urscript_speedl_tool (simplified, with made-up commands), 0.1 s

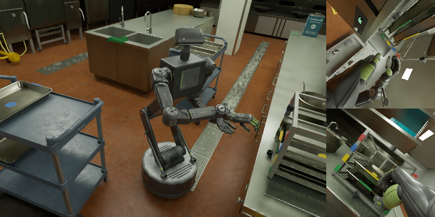R 580 780 1034, 62 76 -17, 74 -64 -19, 27, tips 15 26 124, 21 68 125, 4 67 125, -12 67 122, -28 70 109. L 495 822 1191, 5 -91 -41, -13 -41 90, 29, tips 55 -104 74, 27 -143 97, 4 -153 102, -17 -145 97, -40 -124 84. Base. Camera 1762, 4 55 84, 100 -7 0

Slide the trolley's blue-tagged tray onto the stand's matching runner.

right: speedl(in_tool([0.000, 0.000, 0.000, 0.00, 0.00, 0.00]), a=5)
right: rq_move(184)
right: set_thumb([0.000, 0.000, 0.000])
right: set_index([0.000, 0.000, 0.000])
right: set_middle([0.000, 0.000, 0.000])
right: set_ring([0.000, 0.000, 0.000])
right: set_little([0.000, 0.000, 0.000])
left: speedl(in_tool([0.000, 0.000, 0.000, 0.00, 0.00, 0.00]), a=5)
left: rq_move(177)
left: set_thumb([0.000, 0.000, 0.000])
left: set_index([0.000, 0.000, 0.000])
left: set_middle([0.000, 0.000, 0.000])
left: set_ring([0.000, 0.000, 0.000])
left: set_little([0.000, 0.000, 0.000])
set_base([-0.155, -0.077, -0.14])
